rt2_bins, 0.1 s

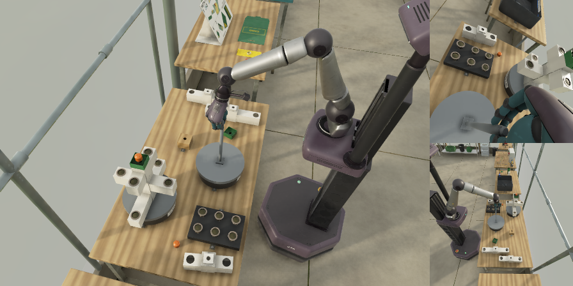R 511 218 367, -5 -27 -96, 15 95 -28, 10, tips 15 29 124, 24 53 125, 6 53 125, -10 42 56, -22 41 51. Base. Camera 183 1060 1359, 24 -58 -78, -91 -41 2

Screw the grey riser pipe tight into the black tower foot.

0 128 127 128 128 128 86 255 128 128 128 128 128 128 128 128 128 128 128 128 128 128 128 128 128 128
